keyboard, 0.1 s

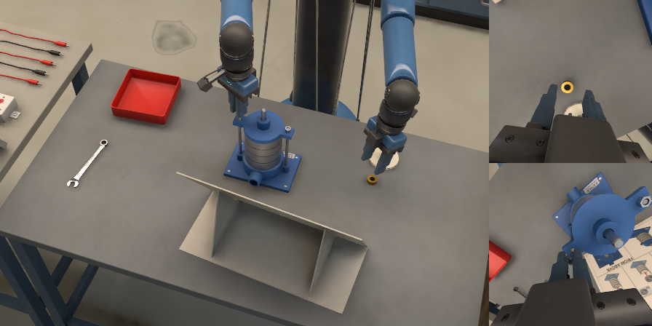R -32 1222 1113, 0 100 0, 67 0 -75, 12. L 306 1344 1038, -17 98 -10, -52 0 86, 42. Base. Camera 1426, -1 79 61, 100 1 0

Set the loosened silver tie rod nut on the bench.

R> a4 f2 w15 e2 x12 L> a12 r14 w1 e8 x20
